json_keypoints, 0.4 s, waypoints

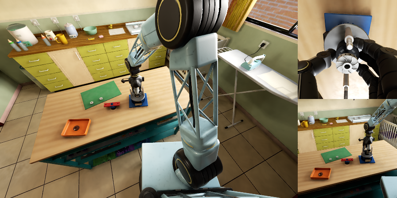R 599 276 124, 1 0 -100, 100 8 1, 49, tips 0 -37 176, 30 19 178, 0 36 178, -30 19 178. Camera 15 200 784, 61 -2 -79, -4 -100 0
{"arm": {"points": [597.8, 276.1, 243.8, 564.0, 273.2, 123.6, 633.1, 278.8, 124.0], "thumb": [0.0, -36.8, 175.7], "index": [30.3, 18.9, 178.3], "middle": [0.0, 35.9, 177.9], "ring": [-30.3, 18.8, 177.9]}}

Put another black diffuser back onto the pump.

{"arm": {"points": [597.9, 276.1, 243.6, 560.0, 272.9, 123.4, 637.2, 279.1, 123.9], "thumb": [0.0, -41.6, 175.9], "index": [30.3, 23.3, 178.4], "middle": [0.0, 40.4, 177.8], "ring": [-30.3, 23.2, 178.0]}}
